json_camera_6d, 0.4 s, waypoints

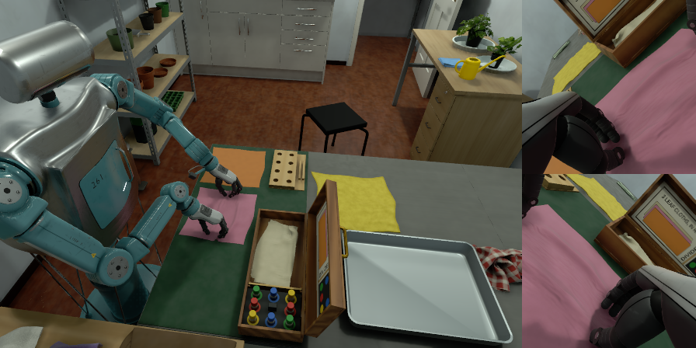R -167 205 1151, -1 75 66, 99 9 -9, 30, tips 15 26 125, 21 71 125, 4 70 126. L -131 80 1298, 0 76 66, -99 -8 10, 13, tips 16 -35 122, 21 -57 123, 4 -69 124. Base. Camera 927, 0 -75 -66
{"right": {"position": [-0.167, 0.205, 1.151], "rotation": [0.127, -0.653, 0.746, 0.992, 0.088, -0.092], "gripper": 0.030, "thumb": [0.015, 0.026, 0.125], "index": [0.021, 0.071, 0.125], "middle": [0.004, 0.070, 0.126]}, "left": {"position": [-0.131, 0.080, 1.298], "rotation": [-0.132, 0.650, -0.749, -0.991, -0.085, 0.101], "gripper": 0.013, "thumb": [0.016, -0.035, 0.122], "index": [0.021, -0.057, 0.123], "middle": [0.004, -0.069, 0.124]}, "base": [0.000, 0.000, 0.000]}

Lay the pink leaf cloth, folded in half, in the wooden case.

{"right": {"position": [-0.166, 0.208, 1.152], "rotation": [0.128, -0.651, 0.748, 0.992, 0.090, -0.092], "gripper": 0.003, "thumb": [0.017, 0.044, 0.119], "index": [0.021, 0.060, 0.123], "middle": [0.005, 0.063, 0.124]}, "left": {"position": [-0.133, 0.083, 1.301], "rotation": [-0.127, 0.650, -0.749, -0.992, -0.088, 0.092], "gripper": 0.014, "thumb": [0.015, -0.036, 0.125], "index": [0.021, -0.054, 0.126], "middle": [0.004, -0.073, 0.125]}, "base": [0.000, 0.000, 0.000]}
